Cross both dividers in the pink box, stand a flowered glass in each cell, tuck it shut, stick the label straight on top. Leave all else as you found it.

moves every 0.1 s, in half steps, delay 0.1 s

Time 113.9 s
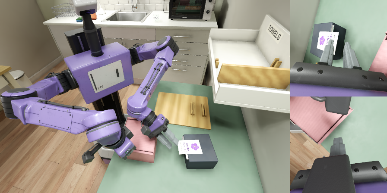C543 R479625312517597517571500430000e392580334 L522638325566560455432573498026e521579421

hold
hold
L514500500
L526500501
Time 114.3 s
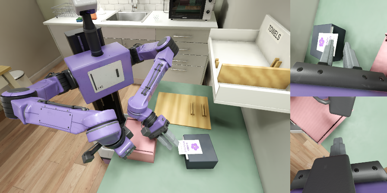C543 R479625313517597517571500430000e392580334 L522638324565560454432573499026e521579421

L540502501500502500500
L542502501
L532502501
L518498500
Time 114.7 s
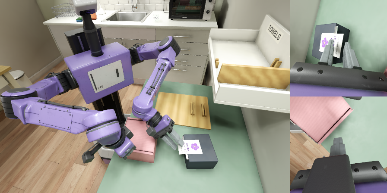C543 R479625313517597517571500430000e392580334 L527639324565561454432573499026e524580422

L508490500
L502482500
L502482500
L502488500
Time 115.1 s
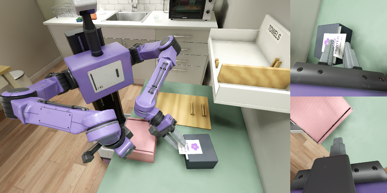C543 R479625313517597517571500430000e392580334 L529637324565561454432573500026e525580423

hold
L500498500500500500474
hold
L502500500
